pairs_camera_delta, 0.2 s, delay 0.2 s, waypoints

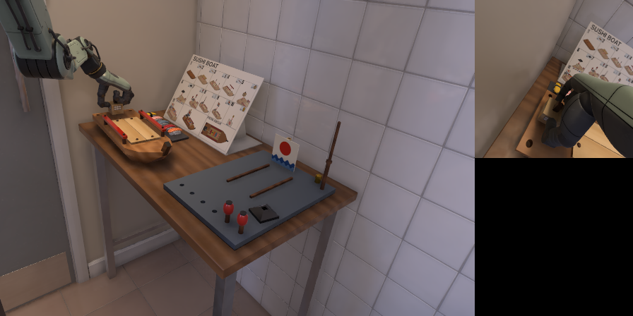R -472 -199 1260, -19 81 55, 79 -21 58, 24, tips 22 27 129, 23 85 130, 8 54 76, -14 52 68. Base. Camera 1372, 10 -88 -46

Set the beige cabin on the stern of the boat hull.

position x=-1 y=+5 z=+3 grip=-15 thumb thumb_x=+0 thumb_y=+5 thumb_z=-2 index index_x=+1 index_y=-6 index_z=-2 middle middle_x=+0 middle_y=+0 middle_z=+1 ring ring_x=+0 ring_y=+0 ring_z=+0 | base forward=+0 left=+0 turn_left=+0.0
